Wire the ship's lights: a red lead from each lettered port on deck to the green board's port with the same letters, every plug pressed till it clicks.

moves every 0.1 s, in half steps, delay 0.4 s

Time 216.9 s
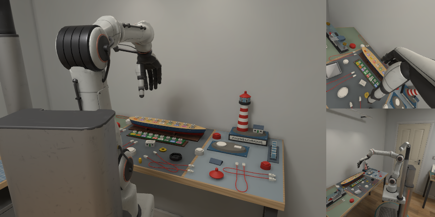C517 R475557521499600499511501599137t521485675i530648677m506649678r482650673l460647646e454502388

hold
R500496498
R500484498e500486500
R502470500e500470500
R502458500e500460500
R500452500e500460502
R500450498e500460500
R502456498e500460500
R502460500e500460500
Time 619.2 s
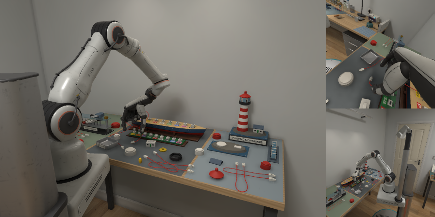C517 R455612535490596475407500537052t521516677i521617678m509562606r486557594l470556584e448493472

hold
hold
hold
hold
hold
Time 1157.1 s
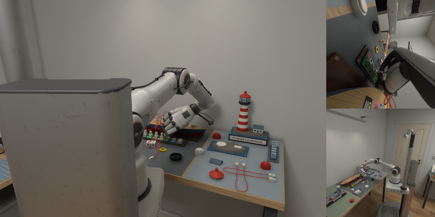C517 R500624539434568530449488415000t525554654i526579656m509562594r486558584l470558576e510536468

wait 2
Rt501507497i501493497m500500501l501499501
Rt502515493i502485492m500499503r500500502l501499502
Rt504523487i505478486r500500501
R500502498t504524487i505477486m500500501l501500500
Rm500501499r500501498l500500499
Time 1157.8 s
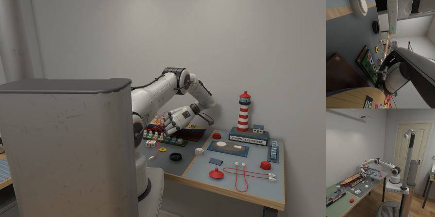C517 R500624539434569530449488415000t525554654i526579656m509564589r485560580l469560572e510537468

R500504498m500501498l500501499
R500506496
R500508496
R502510496
R502512496
hold
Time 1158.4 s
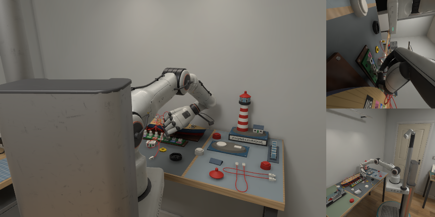C517 R500624539434568530449488415000t524555653i526579656m509564590r486561580l469559573e510537468

hold
R498506496
R498502496
R498500498
hold
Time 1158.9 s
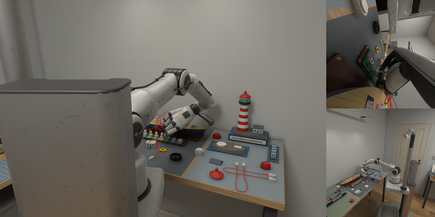C517 R500624539434569530449488415000t523555653i526579656m509564589r486561580l469560573e510537468

R496502498
hold
hold
R498504498
R498508498
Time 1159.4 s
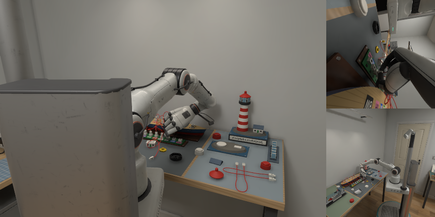C517 R500624539434569530449488415000t524555653i526579656m509564589r486561580l469560573e510537468

R498510496
R500510496
R500512496
hold
hold
R498506496
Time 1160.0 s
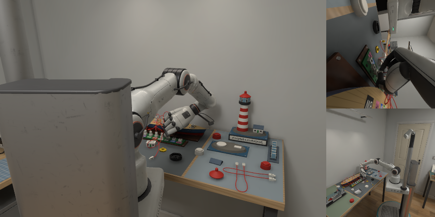C517 R500624539434569530449488415000t524555653i526579656m509564589r486561580l469560573e510537468

R498502496
hold
R496502498
hold
R496502498
hold
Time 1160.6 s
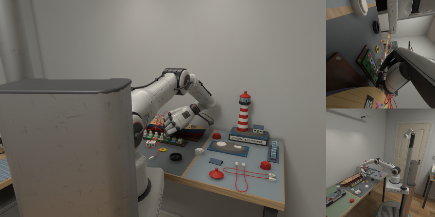C517 R500624539434569530449488415000t524555653i526579656m509564589r486561580l469560573e510537468

hold
R496504498
R498506498
R498508498
R498510498
R500512496
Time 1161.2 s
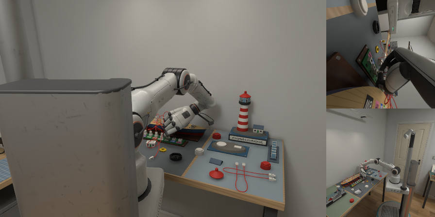C517 R500624539434569530449488415000t524555653i526579656m509564589r486561580l469560573e510537468

R500512496
hold
hold
R500512496t506523487i505476485
hold
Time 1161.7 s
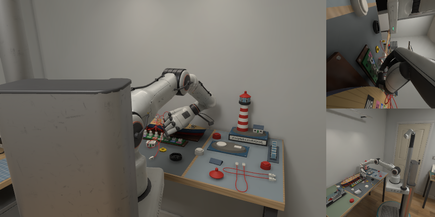C517 R500625539434569530449488415000t523555653i526579656m509564589r486561580l469560573e510537469

R500514496
R500516496
Rt505523487
R500516496
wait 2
R500512496
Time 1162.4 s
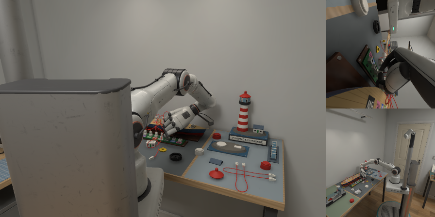C517 R500625539434569530449488415000t523555653i526579656m509564589r486561580l469560572e510538469

R502514496
hold
R502516496
R502518496
R502520496
hold
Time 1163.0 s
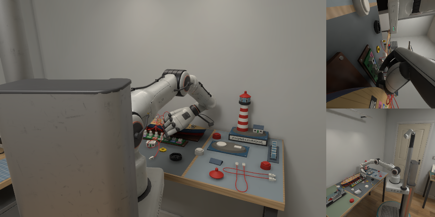C517 R500626539434568530449488415000t523556653i526579656m509564589r486561580l469560573e510538469

hold
R500514496
R500508496
R498504496
R498500498
R498498498
hold
R498498498
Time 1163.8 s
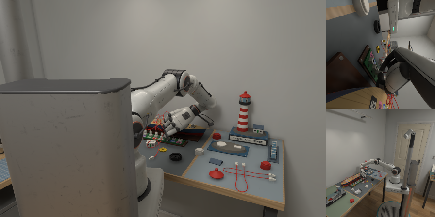C517 R500626539434569530449488415000t523556653i526579656m509564589r486561580l469560573e510538469

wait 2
Rt502512494i502487493
Rt499500500i500499500
Rt500499500i500501500
R498498498t500499500i500502500
Rt500499500i500502500
Rt500498500i500502500
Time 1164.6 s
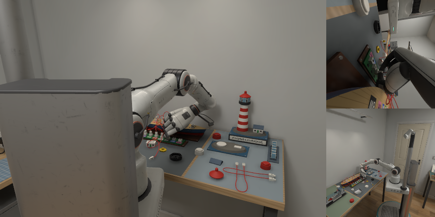C517 R500625539434568530449488415000t524555653i526579656m509564589r486561580l469560573e510538469

Rt500494500i499505500m500498506r500497504l501497503
Rt500493500m500499508r500496505l500498504
Rt501493501m499500508r500498509l501498508
Rt501493501m500500504r500499507l501499505
Rt501493502m500500503r500499505
Rt501493502m500500503r500500503l500500502
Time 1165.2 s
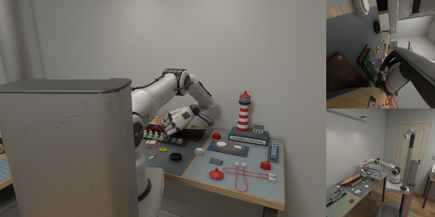C517 R499625539434568530449488415001t524551654i526583656m509563591r486560581l469559573e510538469

R504494500t501493502m500500503r500500503l500500502
R506490498t501493502m500500503r500500503l500500502
R510484497m500500503r500500502l501500502
R514480495m499500503
R517472493t499494502l501499502
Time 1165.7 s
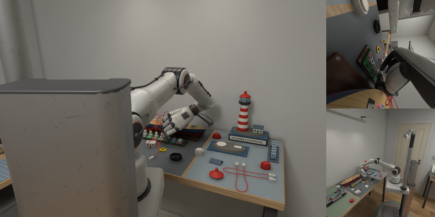C517 R499625539434569531449489415005t524548654i525586657m509563600r486557591l469556581e510536468

R521464490m500500502
R521458490
R519454488t499499500m500500501
R513464491t499505499
R504482496t500506499
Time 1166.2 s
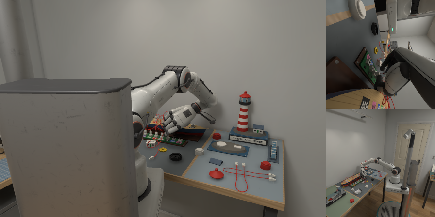C517 R502621538434569531449489415009t525544655i525587657m509562604r486557594l470556584e511534467

hold
hold
hold
R507482491502502500500t500499500
R519464483504502498500t500504498i501494498m500500498r500500498l500501498
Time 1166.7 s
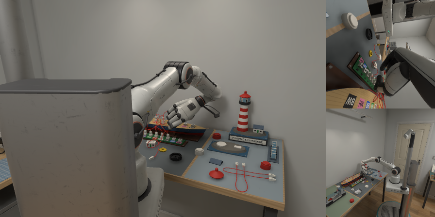C517 R506612536434568530449488415008t524545655i525587657m509562605r486557594l470555585e512531465

R534454467514500497500t500501500i500498500m500500501r500501500l500501500
R547458456528496496500t501505498i501495498m500500499r500500499l500500499
R554472446541488491500t500500501i500501501m500500501r500500501l500499501
R556492442551482486500
R554502442555480482500
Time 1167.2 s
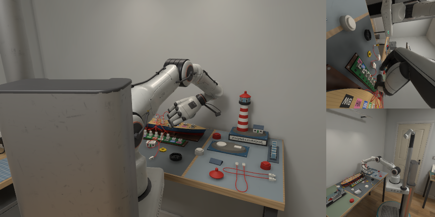C517 R508609535434568532448490415005t525547655i525585656m509562605r486557594l470555584e512527463

R554506444554482478500
R552508444554484472500
R552510444552484466500
R550510444547484460500
R550510446543486457500
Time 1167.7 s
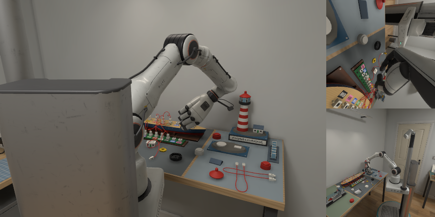C517 R522603522436557551459531414003t525549655i526584657m509562605r486557594l469555585e514504448

R550510448536488451500
R550512448532488447500
R550512448526486444500
R552514448521486440500
R550512450513486439500
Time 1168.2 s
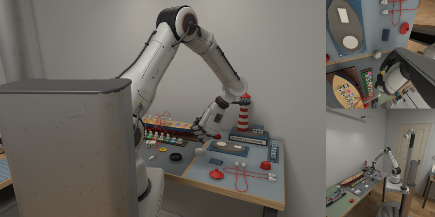C517 R537606508443547568489578438003t525549655i526584657m509562605r486557594l469555585e509487429

R548514450507488437500
R548514452499488438500
R550516452493486438500
R551516454485486439500
R547518456482486443500
